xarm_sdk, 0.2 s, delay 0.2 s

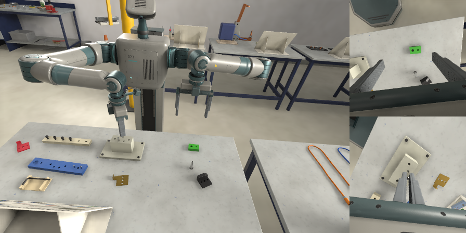R 536 -17 134, 0 0 -100, 90 44 0, 7. L 446 299 210, 0 0 -100, 0 100 0, 128. Base. Camera 1182 224 724, -81 0 -59, -5 100 6
right.set_servo_cartesian([536.0, -16.7, 133.6, -180.0, 0.0, 116.2])
right.set_gripper_position(45)
left.set_servo_cartesian([446.5, 299.0, 209.6, -179.9, -0.1, 180.0])
left.set_gripper_position(850)
base.move(0.0, 0.0, 0.0)

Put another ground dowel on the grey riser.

right.set_servo_cartesian([537.2, -16.6, 112.6, -180.0, 0.0, 116.2])
right.set_gripper_position(0)
left.set_servo_cartesian([446.5, 299.1, 209.6, -179.9, -0.1, 180.0])
